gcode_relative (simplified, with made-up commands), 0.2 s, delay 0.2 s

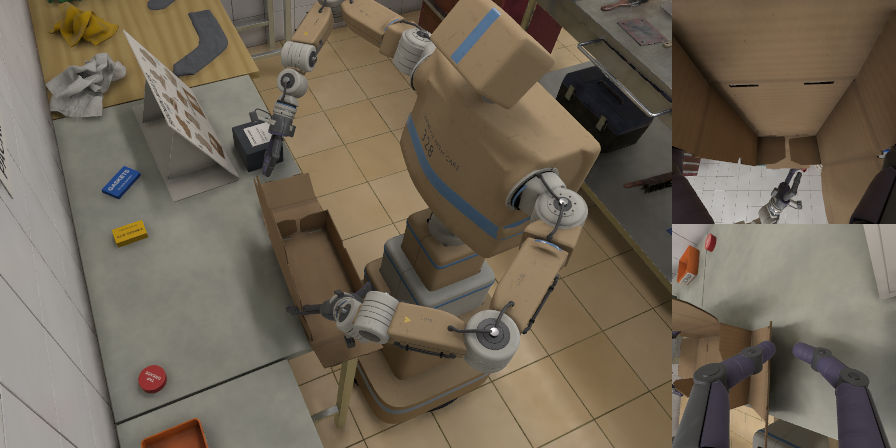R 434 -280 91, 53 53 -67, -5 -76 -65, 16, tips 0 -16 146, 0 16 146. L 429 111 53, -7 -68 -73, 100 -8 -2, 126, tips 0 97 130, 0 -96 133. Base. Camera 728 680 1189, -28 -53 -80, -91 42 5

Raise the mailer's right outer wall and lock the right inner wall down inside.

T1 G91 G1 X1.1 Y21.3 Z-13.5 A1.5 B-0.3 C-0.3 S16.1
T2 G91 G1 X-0.1 Y-0.4 Z0.1
